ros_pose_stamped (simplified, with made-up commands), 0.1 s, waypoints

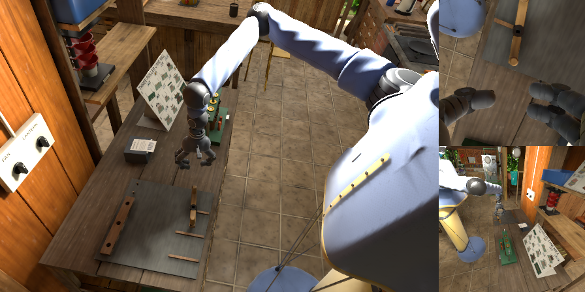R 663 -150 186, 2 1 -100, 90 43 2, 41, tips 0 -33 159, 15 31 160, -15 31 160. Base. Camera 396 560 1116, 16 -67 -73, -95 -31 7
pose: {position: {x: 0.6632, y: -0.1498, z: 0.1861}, orientation: {x: 0.533, y: 0.846, z: 0.011, w: 0.005}}
gripper: {position: 0.0414}
thumb: {thumb_x: 0.0000, thumb_y: -0.0327, thumb_z: 0.1587}
index: {index_x: 0.0152, index_y: 0.0311, index_z: 0.1600}
middle: {middle_x: -0.0152, middle_y: 0.0313, middle_z: 0.1604}
base: {forward: 0.0000, left: 0.0000, turn_left: 0.000}

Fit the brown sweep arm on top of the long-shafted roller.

pose: {position: {x: 0.6454, y: -0.0766, z: 0.1570}, orientation: {x: 0.536, y: 0.844, z: 0.013, w: 0.001}}
gripper: {position: 0.0419}
thumb: {thumb_x: 0.0000, thumb_y: -0.0329, thumb_z: 0.1582}
index: {index_x: 0.0152, index_y: 0.0319, index_z: 0.1603}
middle: {middle_x: -0.0152, middle_y: 0.0317, middle_z: 0.1607}
base: {forward: 0.0000, left: 0.0000, turn_left: 0.001}
